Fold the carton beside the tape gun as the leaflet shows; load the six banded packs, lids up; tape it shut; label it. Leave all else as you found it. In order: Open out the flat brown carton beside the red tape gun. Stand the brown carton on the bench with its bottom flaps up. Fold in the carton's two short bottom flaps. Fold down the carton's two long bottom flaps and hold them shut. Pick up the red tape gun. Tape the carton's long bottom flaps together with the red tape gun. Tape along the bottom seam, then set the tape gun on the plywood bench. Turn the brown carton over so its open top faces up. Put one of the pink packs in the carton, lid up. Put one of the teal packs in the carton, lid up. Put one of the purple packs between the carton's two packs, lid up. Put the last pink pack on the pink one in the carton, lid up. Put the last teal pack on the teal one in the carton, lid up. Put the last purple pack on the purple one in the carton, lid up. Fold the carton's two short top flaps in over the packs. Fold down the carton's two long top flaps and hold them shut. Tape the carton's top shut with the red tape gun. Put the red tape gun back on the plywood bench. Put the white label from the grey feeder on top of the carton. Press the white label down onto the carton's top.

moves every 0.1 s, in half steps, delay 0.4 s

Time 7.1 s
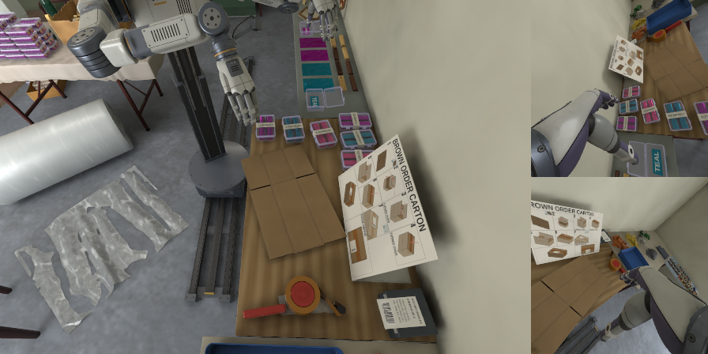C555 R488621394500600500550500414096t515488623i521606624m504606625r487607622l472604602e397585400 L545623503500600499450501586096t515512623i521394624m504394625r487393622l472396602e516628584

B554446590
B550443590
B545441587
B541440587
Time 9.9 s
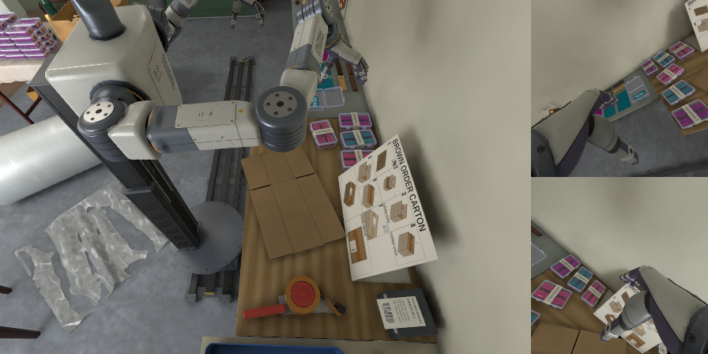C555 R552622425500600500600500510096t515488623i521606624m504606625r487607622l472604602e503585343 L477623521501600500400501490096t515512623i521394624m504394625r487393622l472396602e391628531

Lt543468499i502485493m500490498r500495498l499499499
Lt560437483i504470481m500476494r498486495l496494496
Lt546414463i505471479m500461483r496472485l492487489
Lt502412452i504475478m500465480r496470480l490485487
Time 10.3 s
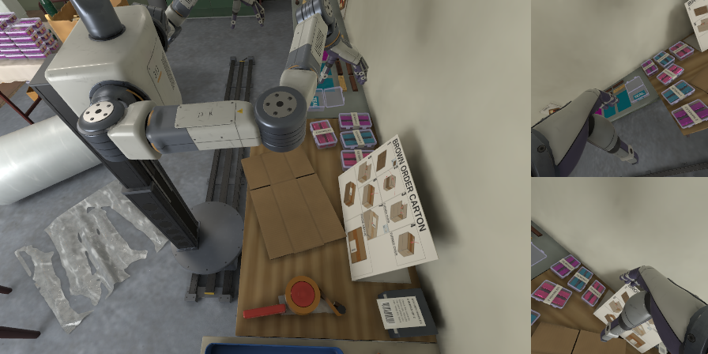C555 R552622424500600500600500510096t515488623i521606624m504606625r487607622l472604602e503585343 L476623521501600500400501490096t515512623i521394624m504394625r487393622l472396602e391628531

Lt484442466m501482487r497479484l492487487
Lt481472483i501494493m501492491r498488489l495492492
Lt490491494m500496496
R499502498501500502500t500503501i500497501m500496500r500497500l500498501 L500502500t494496498i500501500m500496496l499497496
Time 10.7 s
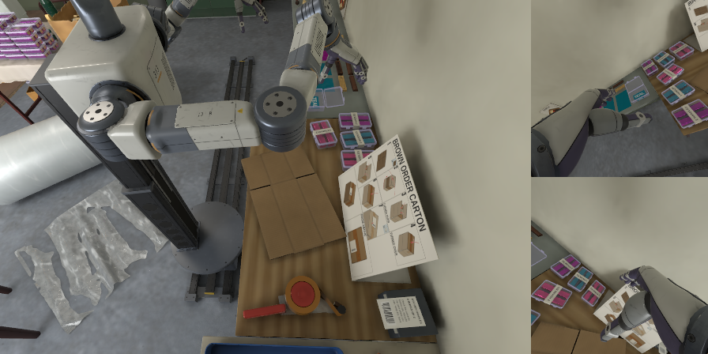C555 R552621425500600500600500510096t515488623i521606624m504606625r487607622l472604602e503585343 L476623521501600500400501490063t580441601i525366607m504361615r485373613l467389598e391628531

R492516481513506515500t500505501i500495501m500495500r500495500l500497502 L504518493497498503500l499498497
R484536461527512534500m500495500r500495500 L512540484492498507500i500499499l499498497
R477548444539518545500t500506500i500494500m500495500r500495500 L518556476488498508500
R475548437542520550500t500503500i500497500m500499500r500495500l500496502 L519560471488496508500
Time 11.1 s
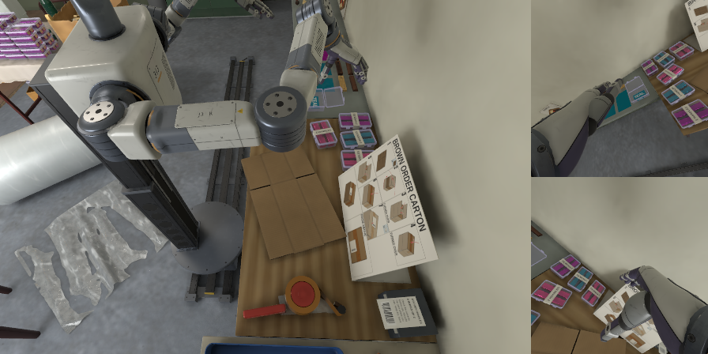C555 R552622425500600500600500510096t515488623i521606624m504606625r487607622l472604602e503585343 L476623521501600500400501490031t560399576i527357598m505348603r482356598l461380589e391628531

R473542437542522550500t500508501i500496500m500498500 L515560473490496507500
R470538440540524551500t500501500i500499500m500498500l500499501 L512558471490496507500
R469536445540526549500m500497500l500499501 L510558472490498507500
R469534445538526549500 L510558470490498507500
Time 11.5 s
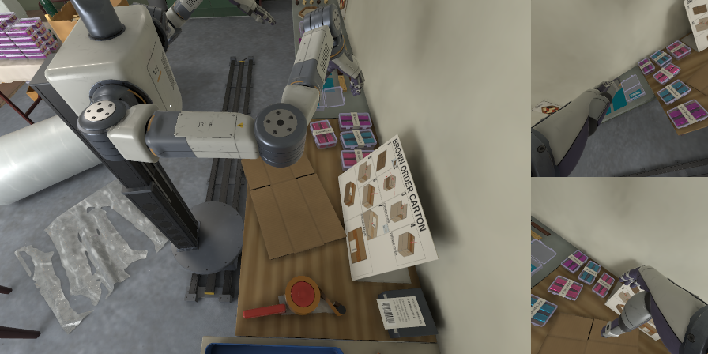C555 R549627419483597515599516504092t515494624i521600625m504601625r488601622l472601604e503592334 L478629519497600495401497489030t556396575i527356596m504346602r482355598l460380589e390628530

R469532447538526549500 L510558470489498505500
R470530448536528550500 L509558466489496505500
R470528455534530550500 L506556465489496505500
R470526461532530551500 L504554463492498507500
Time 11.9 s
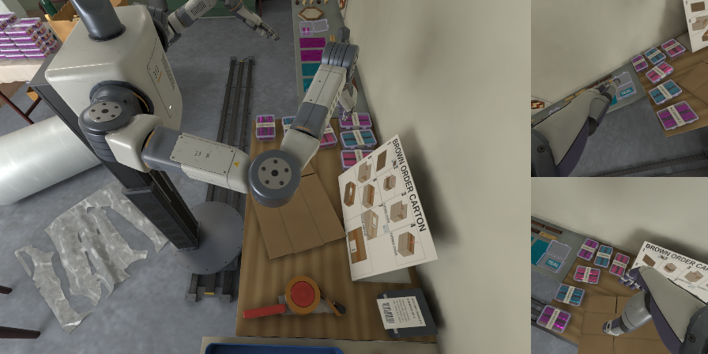C555 R541635408456576548586551498085t515497624i521596625m504598625r488597622l472598606e496607315 L481642512492599487401490487030t556396575i527356597m504346602r482355598l460380589e390631529

R473524466530530552500 L503554461492498507500
R474524470530530552500 L503552461492498507500
R477522473528532552500 L502552458491498505500
R477522478529532554500 L501550456493498504500
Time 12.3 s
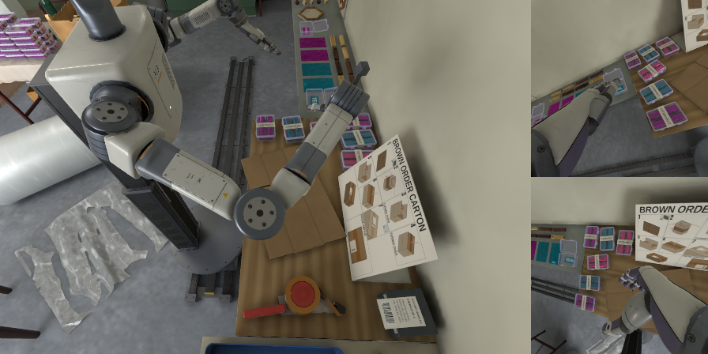C555 R535639399448545572564577498085t515497624i521596625m504597625r488597622l472598606e488617303 L482653505488597479402485486030t556396575i527356597m504346602r482355598l460380589e389634527

R480518483526530553500 L501548454493498504500
R483520486527530555500 L501548454493498504500
R489516491526530553500 L501546454493498506500
R492516494525530555500 L500546452493498506500
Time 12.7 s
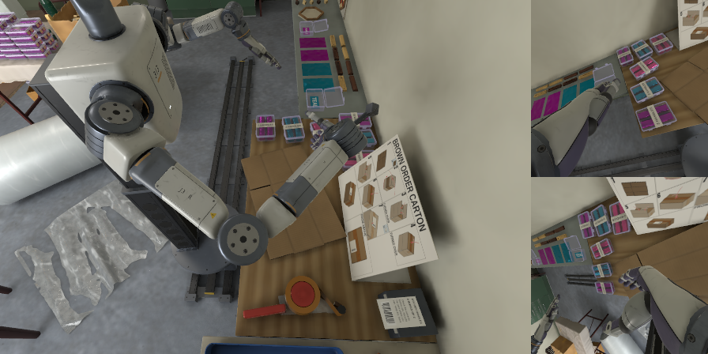C555 R531642395453516587539592504085t515497624i521596625m504597625r488597622l472598606e481623297 L483662498484595475403480486030t556396575i527356597m504346602r482355598l460380589e390636526

R494514495525530555500 L500544450495498506500
R497514497523530556500 L498544451495498506500
R499514498523530556500 L497542449497498505500
R502514501523530556500 L497540449497500505500
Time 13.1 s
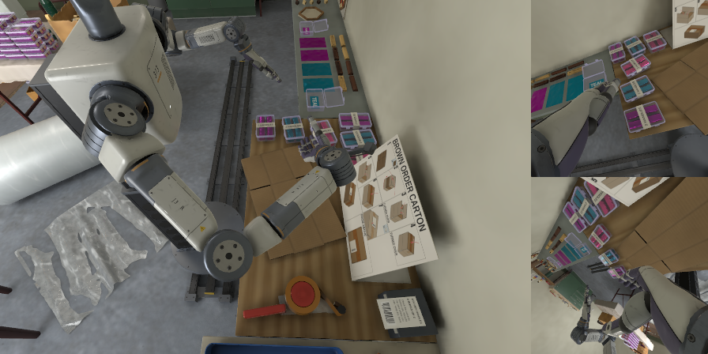C555 R528644392475483595502598519085t515497624i521596625m504597625r488597622l472598606e471631292 L483672488481593470404476486030t556396575i527356597m504346602r482355598l460380589e391641523

R507516502521528556500 L497538447497500505500
R509518503521528556500 L494538445499500504500
R511518503520528559500 L493538443499500504500
R514518504520528559500 L493536442499500504500
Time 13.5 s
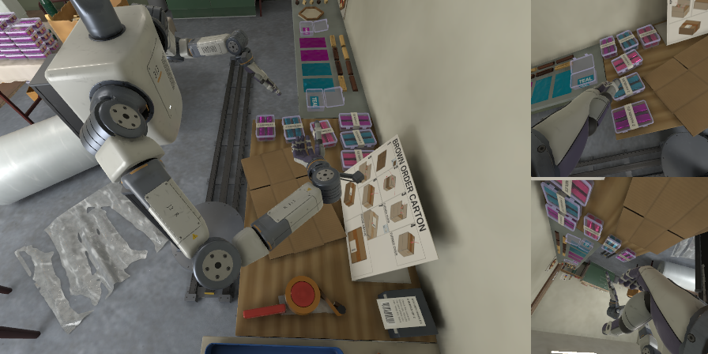C555 R529646392501465594475591534085t515497624i521596625m504597625r488597622l472598606e466636291 L482679479478592467405472485030t556396575i527356597m504346602r482355598l460380589e393645520

R516518504518526559500 L493532442499500504500
R516520506517524557500 L491530442501502504500
R511516503513518542500 L494518458
L498508480
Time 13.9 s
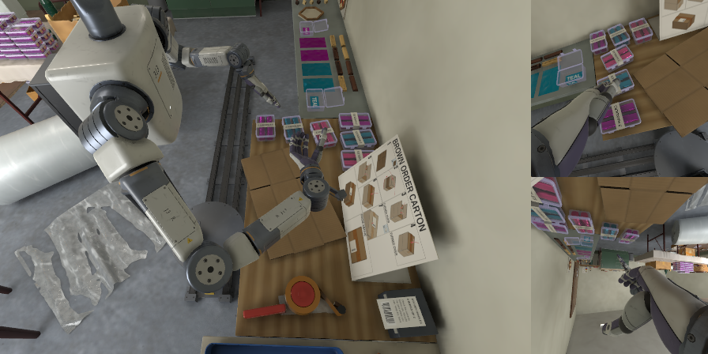C555 R532649392537459584450567555085t515497624i521596625m504597625r488597622l472598606e459641290 L481688467475591466406469486030t556396575i527356597m504346602r482355598l460380589e396653513

R502500499501502504500
hold
hold
R507510504506508521500 L496510478501500502500
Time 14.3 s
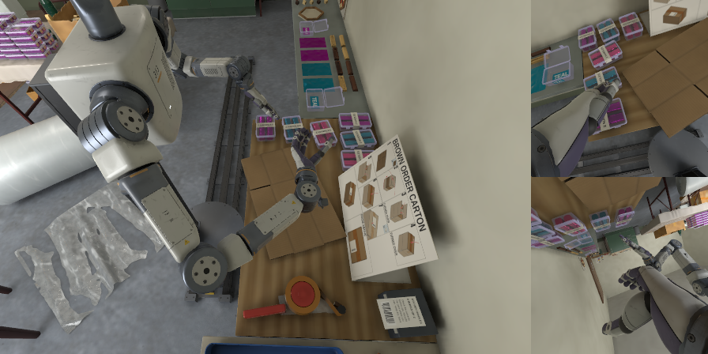C555 R536653392560468573441543568085t515497624i521596625m504597625r488597622l472598606e457644291 L480692458473590467407467487030t556396575i527356597m504346602r482355598l460380589e397657508

R514520506511518545500 L491520455501502504500
R519526509516524560500 L487524437501502504500
R521526506517524562500 L487522437503502503500
R521528508517524562500 L485520438502502501500
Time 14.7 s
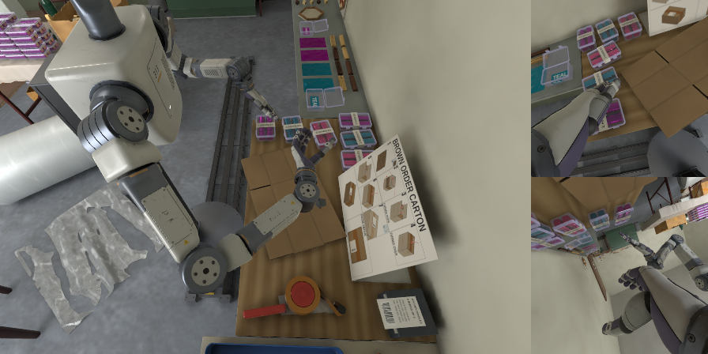C555 R536653392561468573440542568085t515497624i521596625m504597625r488597622l472598606e457644291 L480692458473590467407467487030t556396575i527356597m504346602r482355598l460380589e397657508

R523530508515524562500 L485520438502504501500
R524530510515524562500 L483518436
R524530510516524560500 L483516436502502499500
R524532510516526560500 L480514435504502499500
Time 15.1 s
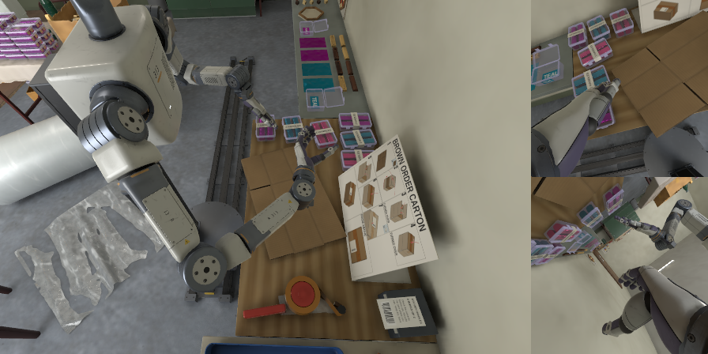C555 R540658393579489560441511580085t515497624i521596625m504597625r488597622l472598606e457645292 L477697446470590468407464487030t556396575i527356597m504346602r482355598l460380589e399662501

R524532510516526560500 L481512437504504499500
R524532511515528558500 L481512437
R526532511513530559500 L479512437502502499500
R526532511513532557500 L477510438502502499500
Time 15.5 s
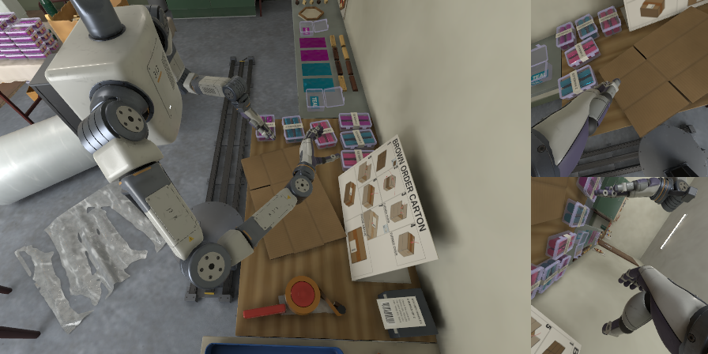C555 R545664394587514548454484587085t515497624i521596625m504597625r488597622l472598606e459644293 L475700436469590470407464488030t556396575i527356597m504346602r482355598l460380589e400666495

R526532509511534557500 L475510439504502499500
R524536510508534556500 L475508439
R524534510507536557500 L473508437504502499500
R521536508504538555500 L473508437503502497500
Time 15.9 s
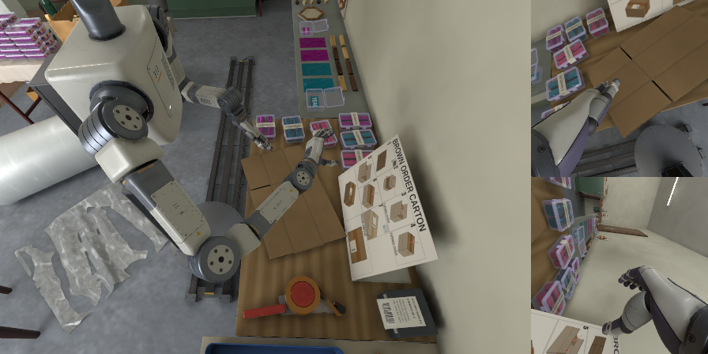C555 R549672396583544535482462591085t515497624i521596625m504597625r488597622l472598606e465642295 L471702423469591472407465489030t556396575i527356597m504346602r482355598l460380589e400669486

R519536509502540554500e541484538 L471508438
R514536506497540553500e540486542 L471506440501502498500
R510536505495538554500 L470504440503502497500
R508534500491538553500 L470504440503502497500e497506461
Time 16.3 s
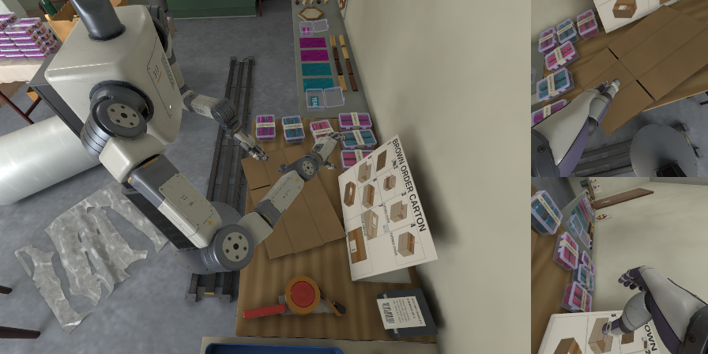C555 R554681397564574519524457587085t515497624i521596625m504597625r488597622l472598606e475636301 L465704410470592475406466490030t556396575i527356597m504346602r482355598l460380589e398673475

R507532496489540553500 L470502440503502497500
R502528493485540553500 L468500441503504497500
R497524490485540553500 L466498441503504495500
R490518488483538553500 L466496441503504495500
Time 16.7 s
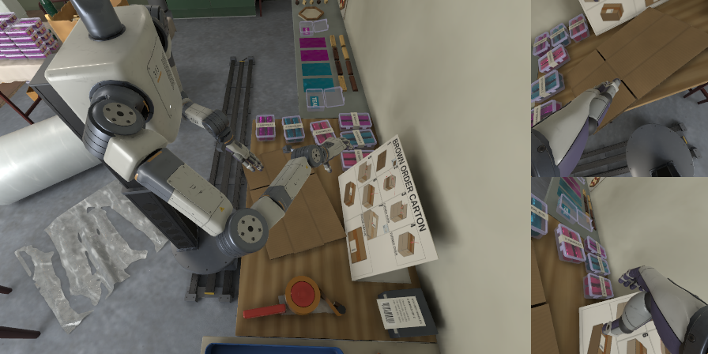C555 R556689398537593504559473576085t515497624i521596625m504597625r488597622l472598606e483633309 L460705398471593477406468490030t556396575i527356597m504346602r482355598l460380589e396674467

R487514485483538553500 L466496441503504495500
R483506486483538553500 L466494441502504493500
R477502486483536553500 L466490441500504494500
R470492490483536555500 L466486441500504492500
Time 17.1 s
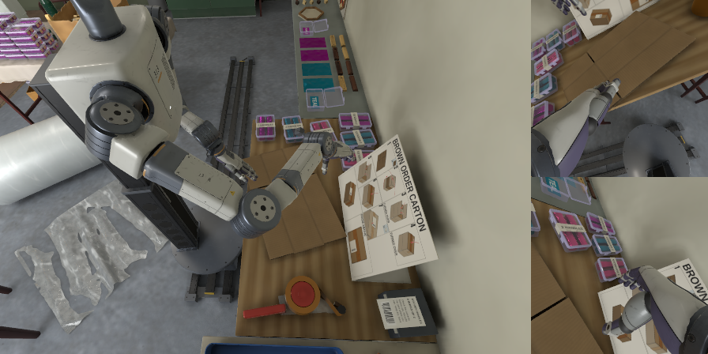C555 R555694396502599490581505558085t515497624i521596625m504597625r488597622l472598606e489630320 L454705387473594480405471491030t556396575i527356597m504346602r482355598l460380589e395674460

R467488493485532553500 L467488447500504494500e495496468
R476488497490522536500 L477492465
L489496484
L499500498500500500500
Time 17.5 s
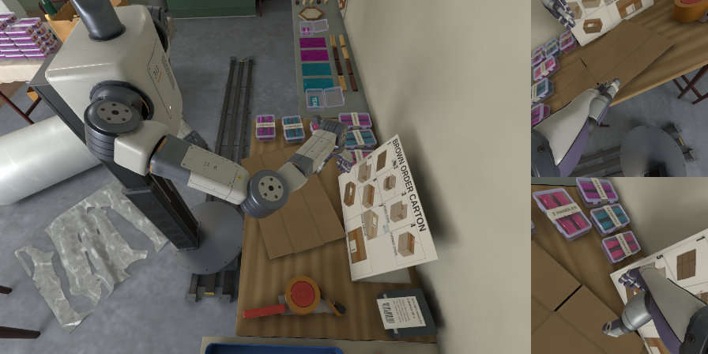C555 R549695393463592484585540535085t515497624i521596625m504597625r488597622l472598606e494627331 L447704376477596482403475493030t556396575i527356597m504346602r482355598l460380589e392674452

hold
hold
L500500500
R500506500 L500504500
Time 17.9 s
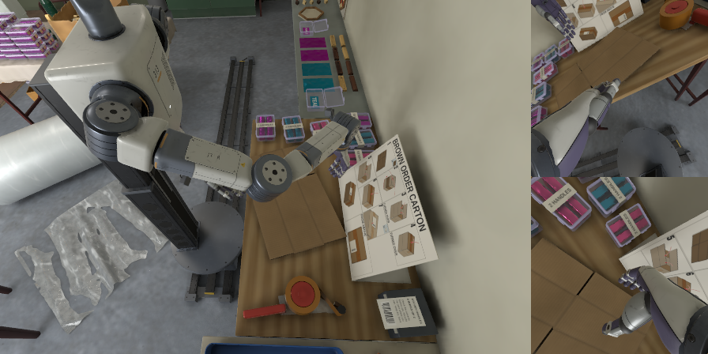C555 R545693392443581485578559522085t515497624i521596625m504597625r488597622l472598606e495626336 L443702370479596482403478495030t556396575i527356597m504346602r482355598l460380589e392673449

R499538502 L499526502
R497576505 L499552504
R495596506 L500564506
R496590507 L502560506
R495572504 L502552506
R496554501499498498500 L503548503e506502513
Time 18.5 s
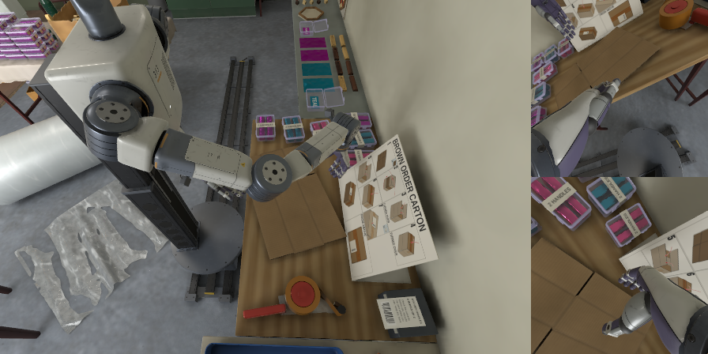C555 R545695392444581485578559522085t515497624i521596625m504597625r488597622l472598606e495627337 L444704370479596482403478495030t556396575i527356597m504346602r482355598l460380589e392673450

R498540499 L505538503e509502510
R498534501 L507532502e509502508
R498522499 L505518503e505502503
hold
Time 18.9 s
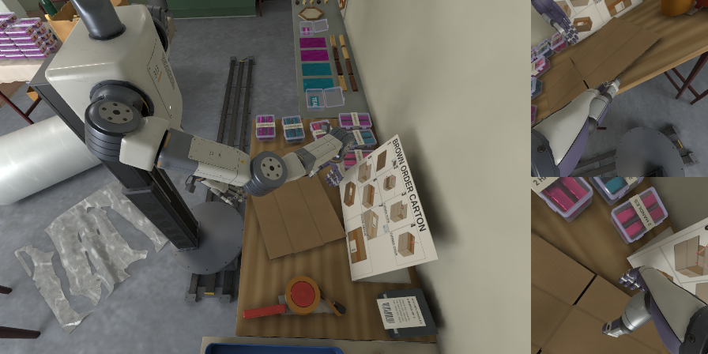C555 R544713393443581484578559522085t515497624i521596625m504597625r488597622l472598606e491634346 L444717371479596482403478495030t556396575i527356597m504346602r482355598l460380589e392674453

Ri500502500
R498504499i500503500
hold
R496504499 L502502501
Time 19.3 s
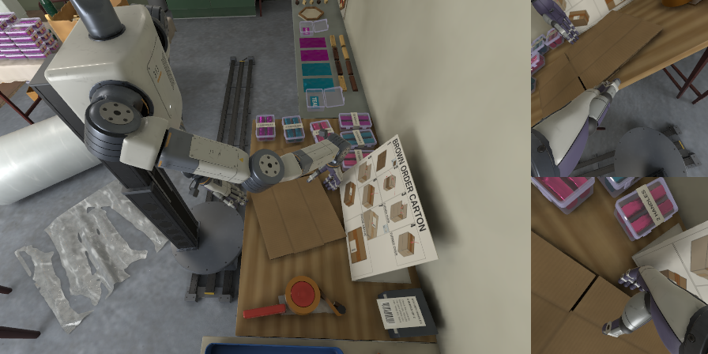C555 R544718393444581484578558523084t515497624i521595626m504596625r488597622l472598606e491635348 L445722372479596482403478495030t556396575i527356597m504346602r482355598l460380589e393674454

R495502497i501504499 L506506500
R491500497i501505499 L511508501
R484502494e501498481 L511510503
R482502495499500502500i501503499e501498481 L512508505
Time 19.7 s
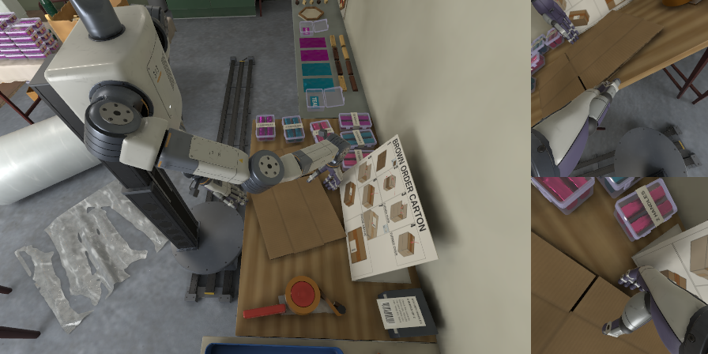C555 R544718393445582484578558523084t515497624i520594626m504597625r488597622l472598606e491635348 L445722372479596482403478495030t556396575i527356597m504346602r482355598l460380589e393674454

L512506505
Ri501499500 L514502504
R495504497 L514500504
Ri501498501 L511504503502498491500
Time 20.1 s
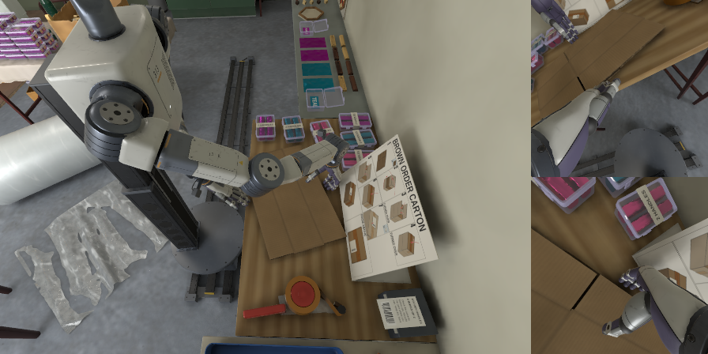C555 R542718393445582484579557523087t515497624i521600625m504597625r488597622l472598606e491635344 L447724372479596482403478495030t556396575i527356597m504346602r482355598l460380589e394674455

Ri500498501 L507514502506498477500
Ri500497501 L502524499511500466500
L502528501511500461500
Ri500498500 L506528500511500461500e501502502
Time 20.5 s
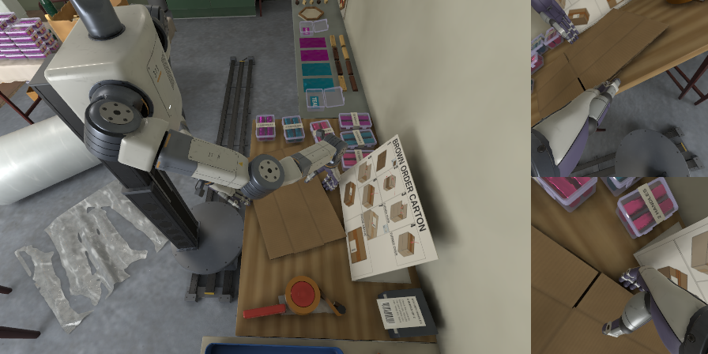C555 R541718393445582484579558523087t515497624i521599625m504597625r488597622l472598606e491635344 L449724373479596482403478495030t556396575i527356597m504347602r482355598l460380589e395674455

Ri500498500 L509528502511500461500m500498497
L513528502511500461500m500497496
L518526503511502461500
Rm500499500 L525524507509502466500m501496496
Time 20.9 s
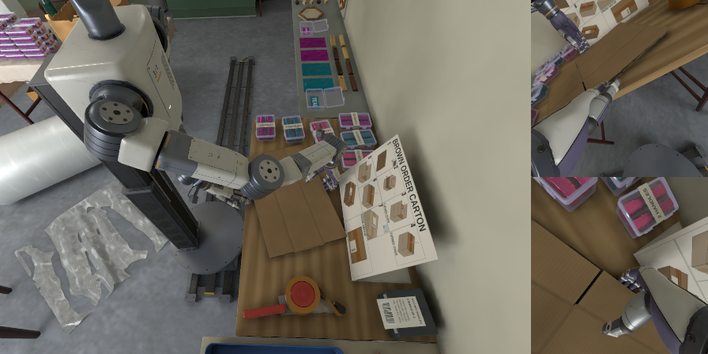C555 R541718393445582484579558523086t515497624i521598625m504597625r488597622l472598606e490635343 L450728373500599488400500493029t556396575i527356597m504349604r482355598l460380589e393674455

Ri499497500 L536518510507500475500
L552514514504500486500m501496496
Ri500495501m500495501 L570510519501500498500m500494493
Ri500493502m501493501 L587506524499500504500r500498497
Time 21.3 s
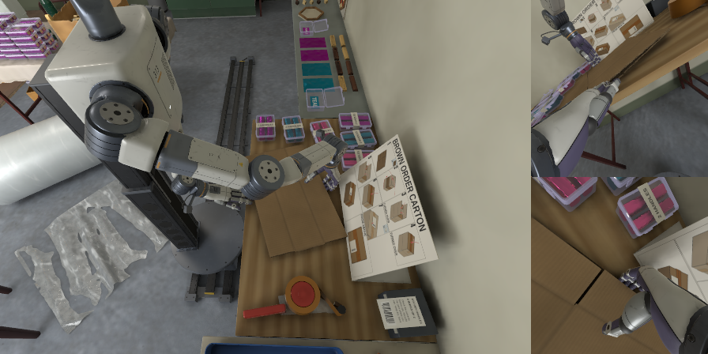C555 R541718393445582484579558523087t515497624i522598625m504598625r488597622l472598606e491635343 L454734374528596496404528495028t556396575i527356597m504350605r482355598l460380589e395674454

Ri501489503m502486502r500496501 L600502528498500509500
Ri501483505m503480503r501492501l501498501 L609500530497500511500m500489488r501495495e560504520
Ri501479505m503477503r501490502l501498501 L614500533498500513500m499488487r500493492e567502522
R498502499500500500500i501474506m503474503r501487503 L493500498500498500500m497487486
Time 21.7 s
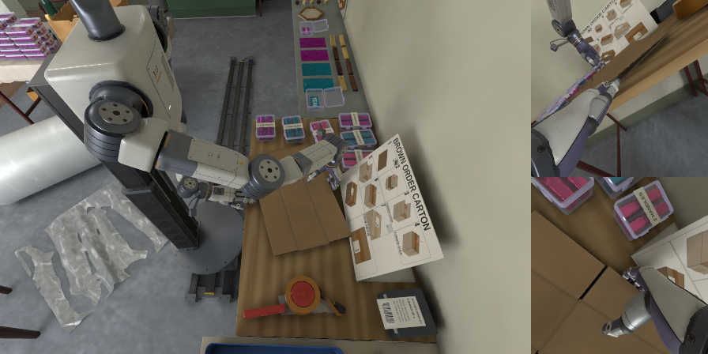C555 R543717393447583484580555523096t515497624i520606623m502610623r487602621l472598606e491635344 L461736376535594498406535495027t556396575i527356597m505353608r482358601l460380588e398675453

Ri501470507m503469503r501485503l501494503 L497506497502498506500i496502502m496485483r499494493
R493508496500500506500i501470505m503467502r501484502l501494503 Li495504505m495488484r499494493
R480512496i500476503m502468500r500489501l500497501 L495506497i494505506m495491487r499496495
Rm501473499l499500500 Li494505506m495495493r499498498
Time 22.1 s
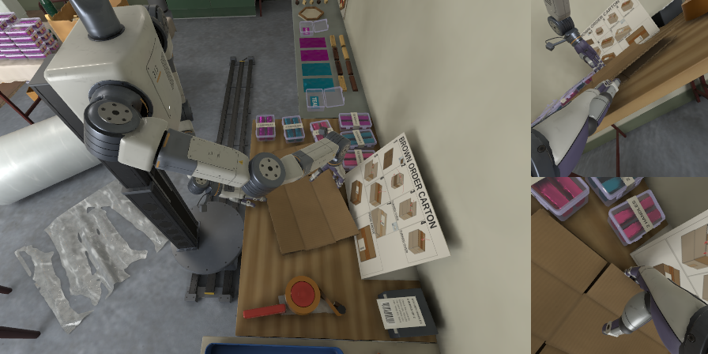C555 R546715393451586485583551523096t515497624i521609622m503614622r487605620l472602604e491634344 L470736378538592495408538498029t556396575i531353592m508351607r484358600l460380588e404675456

Ri499487501m500473499r500498500l499502499 Li493505507m495493489
Ri499490501r500500501 Li492506508m495495493r499499499
Ri499492501m500474498r500502500 L522502510499494511500m495492488r499498498
Ri499494501r500503500 Li492508509m496496493
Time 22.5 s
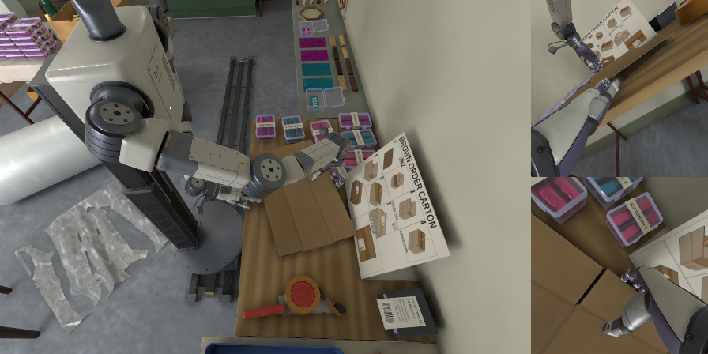C555 R548715393451586486583551524083t515496624i522589626m505599625r488591622l473594607e492634344 L467736376539592495408539499032t556396575i530352591m506346601r483354596l460379588e402675455

Ri499495501m500474498r500503499 Li492508510m496495491
Ri500496500m500473498r500504499 Li492509510m496495492r501500500
R482510495i500497500r500504499 Li491509510m497491486r501500499
Ri500498500 Li491510511m497490485r502499498
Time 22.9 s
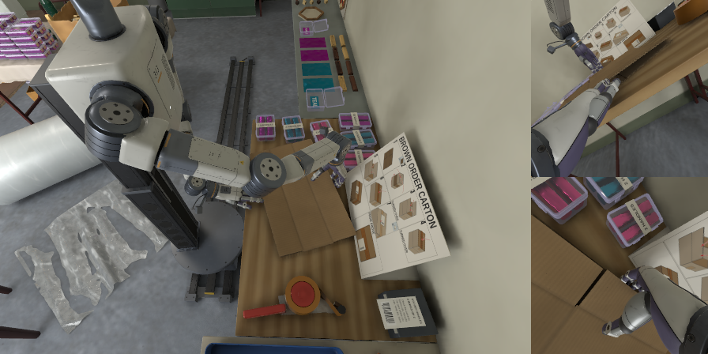C555 R548715394451586486583551524083t515496624i521590627m504599625r488592623l473595607e492634344 L467736376539592495408539500032t556396575i529352591m504346602r481353595l460379588e402675456

Ri500499500m501472498 Li491510511m498490483r502499498
Ri500499500 Li492511511r500498498
Ri500500501m501470497 Li492510511m500489481
Ri500499500 Li492512512m501487481
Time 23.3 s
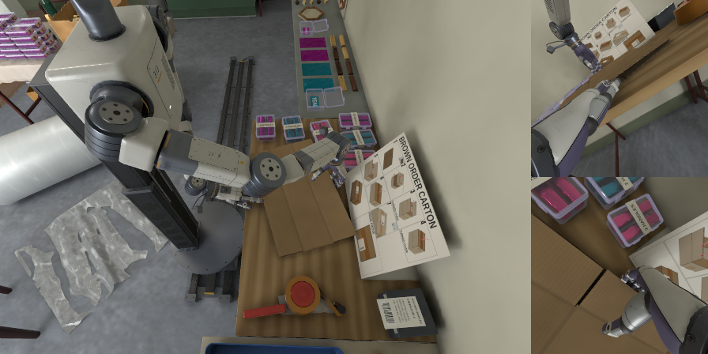C555 R548715394451586486583551524084t515496624i521591626m504599625r488596622l472596607e492634344 L467736376539592494408539500030t556396575i528355594m503349605r482355598l460379588e402675456

Ri500500501 Lm501485481r500498497
Ri500501500m501468496 Li492512513m502484480
R475508495m501467496 L513500509503494510500i493513514m502482479
R467508493 L504500507505494511500i493515515m503483479r500499498
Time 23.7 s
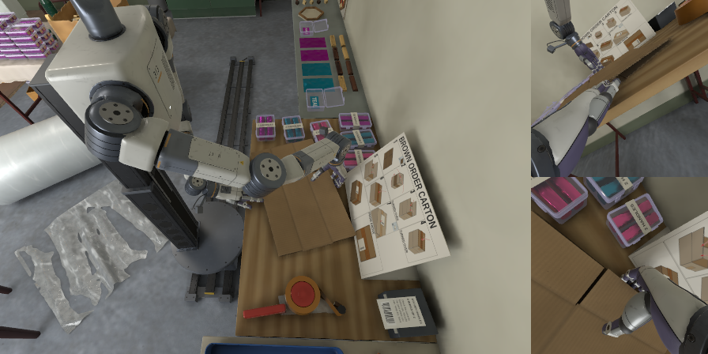C555 R548715394452586486583551524086t515496624i521594626m504600625r488597621l472596607e492634344 L467736377539592494408539499028t556396575i527353592m502353606r482355598l460379588e402675456

R466506491m500493499 L492500502507496510500m504485480r500499498
R464506490m499501501 L487502500509496508500i494516517
R461506489i501495500m499504501 L486502502509498508500i494517517m504486481l500498497
R462504491m499503502 L484502501509498508500i494518518m504485481
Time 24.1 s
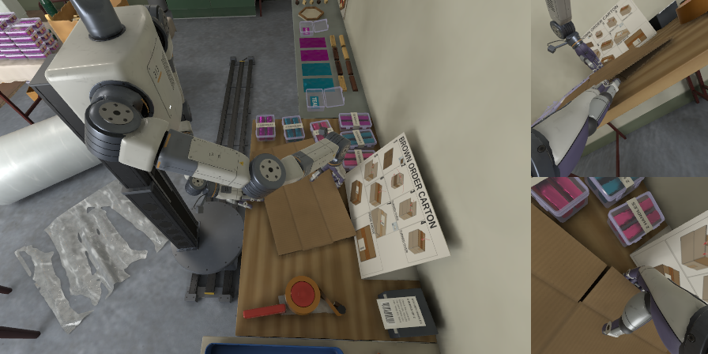C555 R546715393450586485582552524077t515496624i521599625m505578623r488597621l472598606e491634342 L466736377539592496408539499031t556396575i526352591m502349603r483356599l460379588e402675455

R466504491i501493501m500505502 L485500500509498508500i494519519m505485481
R467504493m500507501l500498501 L485500500509498508500i494520519m505486482
R468504491m500509500 L484500501509498508500i494521519m505487480
R466504491i500493502m500509500 L481502499509498508500i494521520
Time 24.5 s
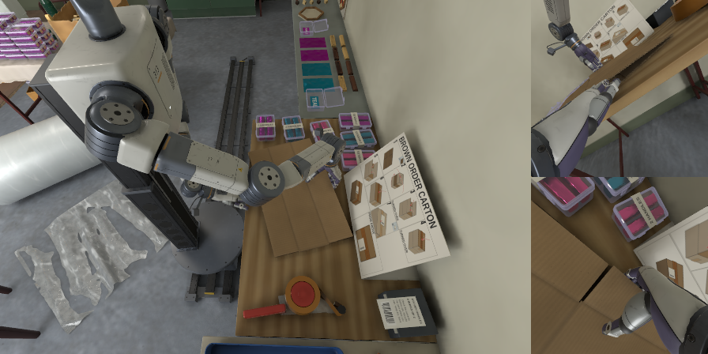C555 R541715392450585485582552524080t515496624i521599624m504583624r488597621l472599605e490635337 L462736376538592500408538501031t556396575i526352591m502349604r483358601l460379588e399675454

R472504492m500507500l500497501 L487502500i494522520m505485478
Ri500493502m500504500l500497502 Lm505484477
L506502505504498505500i494523520m505484476
Ri499493501l499497501 Lm505484475
